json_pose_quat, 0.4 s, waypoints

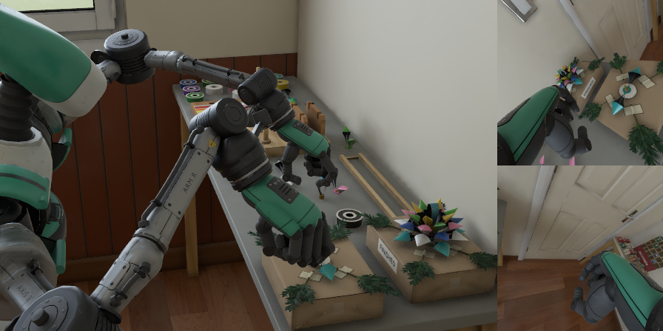R 472 -326 252, 0 0 -100, 80 -60 0, 5, tips 18 33 106, 18 61 108, 7 43 74, -10 40 66, -22 39 59. L 622 82 158, 3 -1 -100, -86 51 -4, 16, tips 17 -25 106, 17 -68 108, 6 -43 74, -10 -40 66, -21 -39 60. Base. Camera 234 -1103 774, 20 89 -42, 98 -22 0
{"right": {"position": [0.472, -0.326, 0.252], "rotation": [0.002, -0.895, -0.447, 0.001], "gripper": 0.005, "thumb": [0.018, 0.033, 0.106], "index": [0.018, 0.061, 0.108], "middle": [0.007, 0.043, 0.074], "ring": [-0.010, 0.040, 0.066], "little": [-0.022, 0.039, 0.059]}, "left": {"position": [0.622, 0.082, 0.158], "rotation": [0.012, -0.493, 0.870, -0.014], "gripper": 0.016, "thumb": [0.017, -0.025, 0.106], "index": [0.017, -0.068, 0.108], "middle": [0.006, -0.043, 0.074], "ring": [-0.010, -0.040, 0.066], "little": [-0.021, -0.039, 0.060]}, "base": [0.000, 0.000, 0.000]}

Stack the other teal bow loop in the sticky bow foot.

{"right": {"position": [0.472, -0.326, 0.253], "index": [0.017, 0.062, 0.108], "middle": [0.007, 0.044, 0.073], "little": [-0.021, 0.040, 0.059]}, "left": {"ring": [-0.010, -0.040, 0.065], "little": [-0.021, -0.039, 0.059]}, "base": [0.011, 0.031, 0.000]}
